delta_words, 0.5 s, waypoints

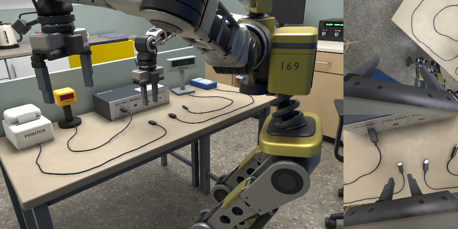R -98 346 1013, 0 100 0, 74 0 67, 36. L -229 168 595, 0 100 0, 42 0 91, 110. Base. Camera 443, -2 37 93, 100 5 0

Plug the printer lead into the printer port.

R right 1 down 84 tipaway 0 L right 0 B500500500
